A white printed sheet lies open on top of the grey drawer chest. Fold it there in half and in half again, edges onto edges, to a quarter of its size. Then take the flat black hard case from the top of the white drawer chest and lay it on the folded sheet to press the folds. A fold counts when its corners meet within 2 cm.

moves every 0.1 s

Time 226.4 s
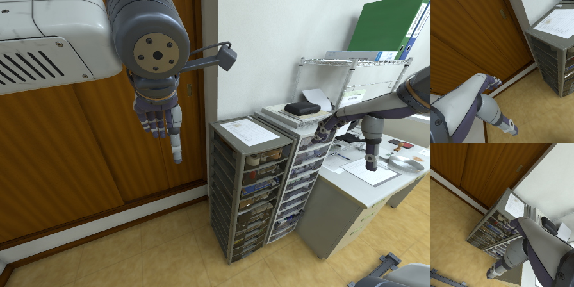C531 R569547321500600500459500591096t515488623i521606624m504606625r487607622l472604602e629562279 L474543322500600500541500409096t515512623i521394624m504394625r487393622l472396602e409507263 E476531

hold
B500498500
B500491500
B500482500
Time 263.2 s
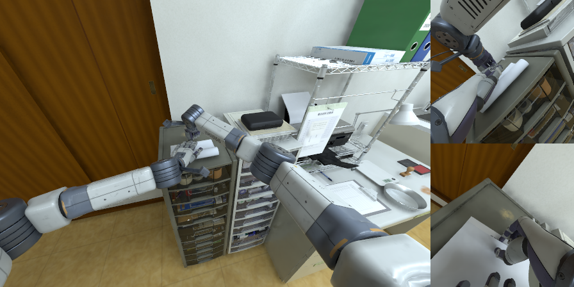C536 R467613404499600500474500597006t516531624i515562625m506543575r490541566l478539559e537573327 L474613365503592539494539408030t555396575i527356596m504347602r482355597l460376584e395577282 E485536

L520518504502490500500
Rt500502500i500498500l501500500 L513523494501495500500
Rt500508498i501492498m500500497r500500498l501500499 L506525488500498500500
Rt500514496i502486495r500500497l501500497 L504525488e502513496
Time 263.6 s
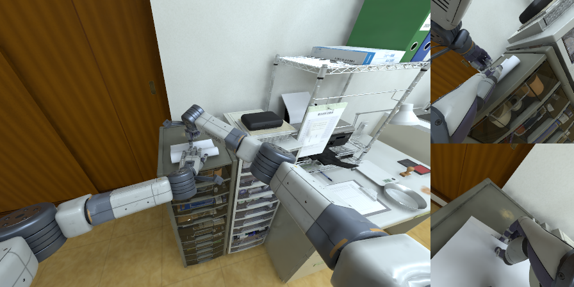C536 R467613404499600500475500597002t516535623i516559624m506543573r490541565l479539559e537574327 L479621362500591540501540409030t555396575i527356596m504347602r482355597l460376584e403584285 E485536

Rt501514496i503486495m500500497 L503523490e501510496
Rt501508498i502491497m500500497r500500497l501500497 L502521493
Rt501505499i501495499m500500497r500500497 L501517496
Rt500502500i500497500m500500497l500500498 L500515498
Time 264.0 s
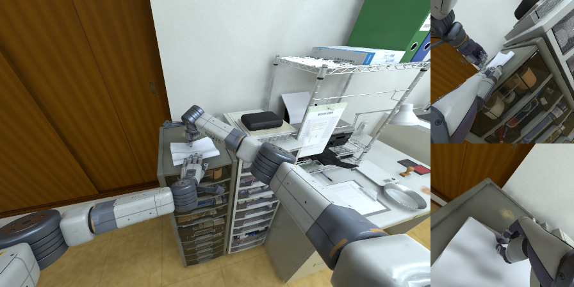C536 R467613404499600500475500597000t516540622i517553623m507544569r490540561l479539555e537574327 L480628360500591541501541409032t555396575i527355595m504345599r482354596l460376584e404588283 E485536

Rt499500500i499500500m500500497r500500497l500500498 L499513499
Rt499499501i499501501m500500497l500500498 L500511499i499502503m501503504
Rt499498501i499502501m500500497r500501498l500501499 L500506501i499502503m501503504
Rt499497501i499502501m500500499r499502500 Li499503503m501505505r500502503
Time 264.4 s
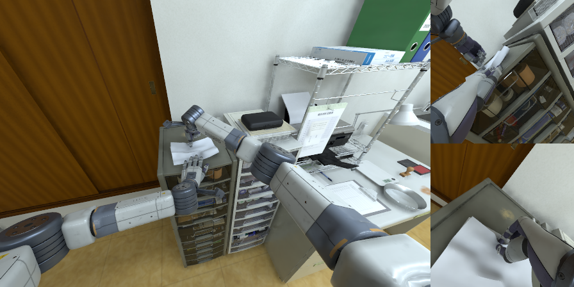C536 R467613404499600500475500597000t516539622i517554624m507544566r490541559l479540553e537574327 L480631360500591542501542409032t555396575i527355595m504344599r482354595l460376584e404590283 E485536

Ri499503501m500500501r499501501l500501501 Li499503503m501505506
Rt499496501m500500503r500500503l500500502 Li499503503m501505506r501503503
Rm500500504r500499503l500499503 Li499503504m501505506r501502502
Ri499504501r500499503 Lm501506506r501503502
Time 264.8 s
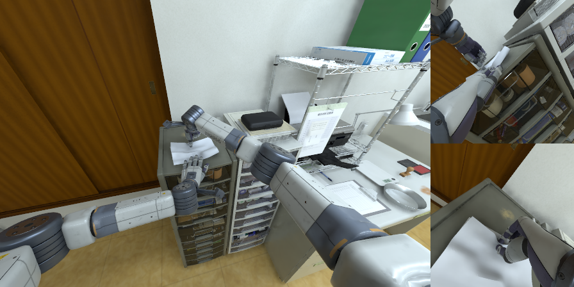C536 R467613404499600500475499597000t516539622i517554624m507544569r490541561l478540556e537574327 L480630360500591542501542409031t555396575i527356596m504345600r482354597l460376584e404590283 E485536

Rt499495502m500500503l501500502 Li499503504r501503503
R501505502r500500502 Lm502506506
R501502502m500500502l501500501 Li499503503m502506506
R500500504l500500501
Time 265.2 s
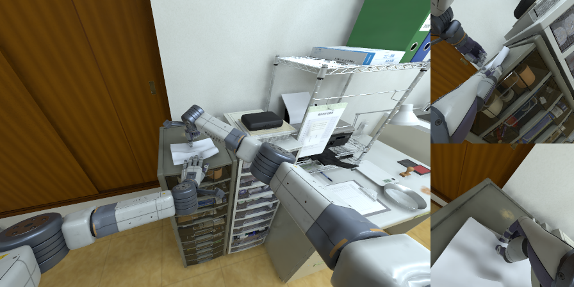C536 R468613404500600500475500597000t516538623i516557624m507544572r490541564l479540557e537574327 L480630360500590543501543410030t555396575i527356597m504346601r483355597l460376584e404590283 E485536

R499499507501500500500r500500501 Li499503503m502506507
R498499509502500500500i500501501l500500501 Lr500502503
R498499510502500500500t499495501i499505501m499500502r500500502l500500502 Li499503503
R497500509502500500500t500495500
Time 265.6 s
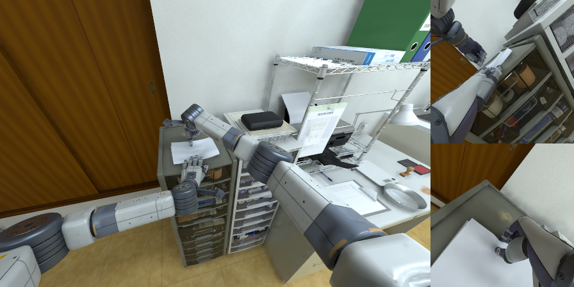C536 R467612407500600502475498597004t515533625i516560626m506544573r490541565l478539559e535573327 L480630360500590543501543410030t555396575i527357597m504346602r482355598l460376584e404590282 E485536

R498503506t500497500m500500502
R500506503
R500506502 Lr500502502
R500507502t500501500
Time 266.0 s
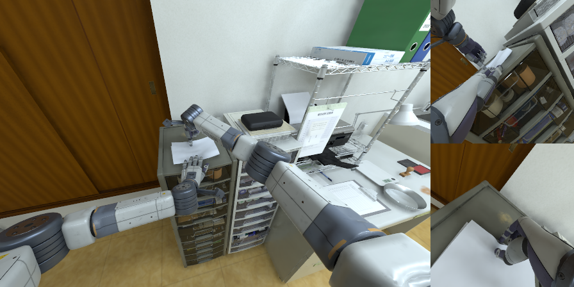C536 R466613408499600503475497597008t515530624i515562626m506544575r490541566l478540560e533572327 L480630360500590543501543410030t555396575i527357597m504346602r482355598l460376584e404590283 E485536

R500507502500500500500
hold
Rt501502500
Lm502506507
hold
Rt502502500 L499498501
L499489501
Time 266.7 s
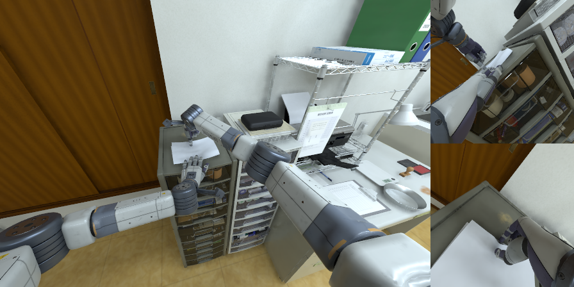C536 R466613409499600504474496597008t514531625i515562626m507544575r490541566l478540560e533572327 L480630360500591542501542409029t555396575i526357597m505347603r483356598l460376584e404590283 E485536

L491481507498504502500r500501501e490481503
L480478513498509505500i501498499m500502501r500499499
L468484520498514507500i501497498m499496496r500498498
L463493522497516507500m498495494
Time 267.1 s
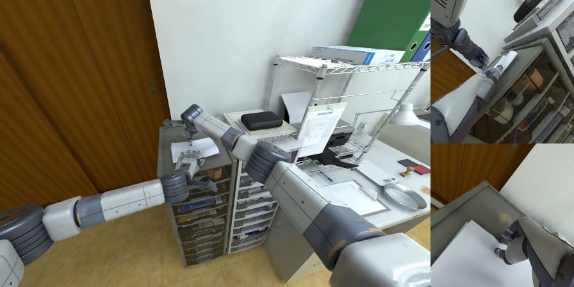C536 R466612408499600503474496597007t515531625i515562626m507544575r490541566l478540560e533572327 L473622363499592540489540409028t555396575i527357598m506351607r483356598l460376584e397581282 E485536

L462503525498516507500i500500499m499496495
L468511525498514506500
L480517520499510504500i500500499e495491499
L494518513i500501500
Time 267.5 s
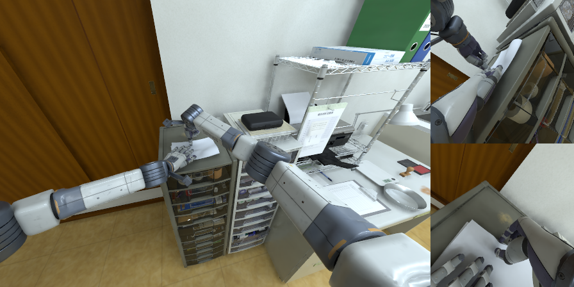C536 R466612408499600503474496597007t515531625i515562626m507544575r490541566l478540560e534572327 L461625372498592538469536412028t555396575i527359600m505347602r483355597l460376584e391575280 E485536

L502516508i500497496
L502513506
R501503501t501499500 L500511504i501498496
R501497501 Li501500499
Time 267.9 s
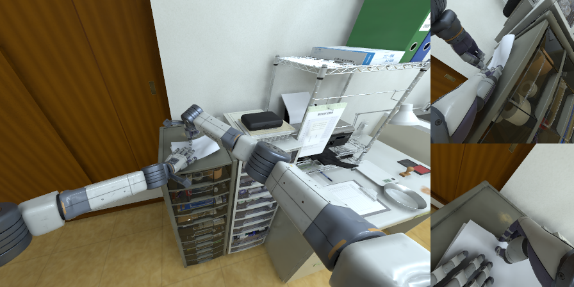C536 R466613409499600504474496597003t516535624i515562626m507544575r490541566l478540560e534572327 L461629374500592540468537413030t555396574i526356596m505347602r483355597l460376584e392577280 E485536

R502487501499500500500t500496501 Li501500499
R505476500499500500500 Li501500498
R510466497t499498500 Lt501500500i501500498
R515460492 L500505500498499502500t501500501i501501498
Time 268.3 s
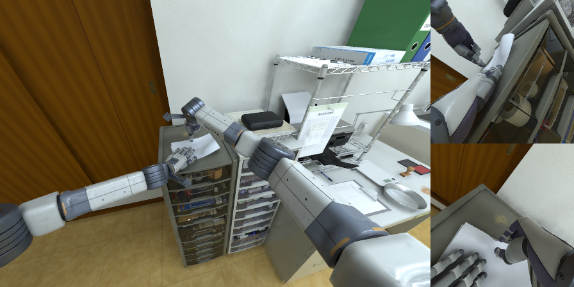C536 R469604407500600503475497597007t516532624i515562626m507544575r490541566l478540560e536569327 L461629374500592540468538413030t555396574i526355595m505347601r483355597l460376584e392577280 E485536

R520465482502500501500 L500505500i501500497
R526478472505500501500e551506503 Li501500497m499500501
R531490463508500502500 Li501500498
R532497459509499503500 Lt501502502i500498499m499501502
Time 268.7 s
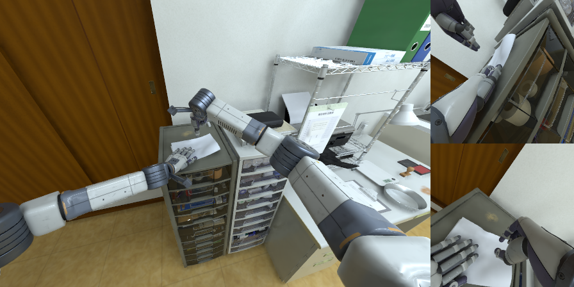C536 R478593397498599510475490596007t515531624i515562626m507544575r490541566l478540560e555571329 L461629374499592539468537413030t555395573i527355592m504345600r483355597l460376584e393577280 E485536

R530503458509499503500 Lt501502503m499502502
R529509458510498503500 Lt502502503i499502505m500502502
R527518458509496503500 Li499503504
R525525460509494503500e550519477 Li500503504m500502502
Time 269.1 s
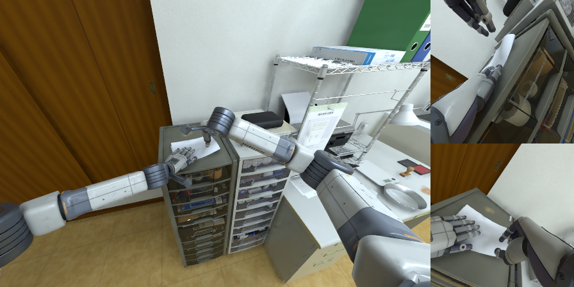C536 R490596381493597524473475593007t515531624i515562626m507544575r490541566l478540560e577580323 L462629374499592539468537413030t555395574i527355594m504346601r483355597l460376584e393577280 E485536

R520526466507494502500e542515478 Lt503503503i500502503m500502502
R516523473506495502500e532512480 Li500502503
R509515483e520508487 Li500502503m500502502
R504508493 Li500502503
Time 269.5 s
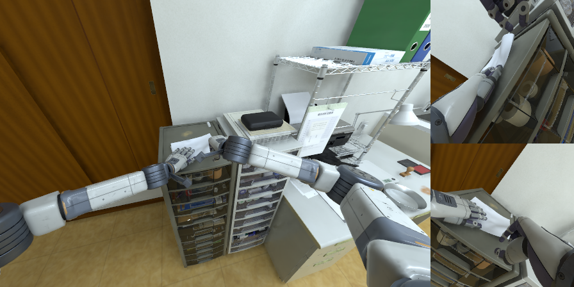C536 R497604370488594532468466588007t515531624i515562626m507544575r490541566l478540560e590585315 L461629374499592539468537413030t555396574i527355596m504347602r483355597l460376584e392577280 E485536

R500502500500500500500 Li500503503m501502502
hold
hold
hold
